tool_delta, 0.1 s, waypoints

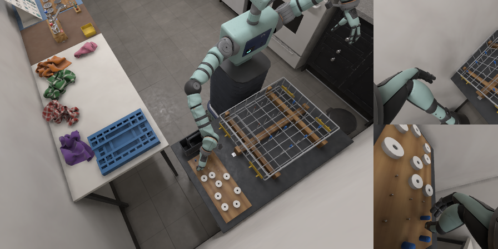R -40 1195 330, -33 94 8, -24 0 -97, 20, tips 13 23 105, 20 56 105, 5 56 105. L 641 734 784, 0 100 0, -52 0 85, 81, tips 13 10 103, 18 -89 104, 3 -90 105. Base. Camera 2101, -9 89 44, 100 10 0

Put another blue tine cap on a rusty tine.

R504500511500500500490t500506499i500496500m501495500 L499500500500500500500 B500500500
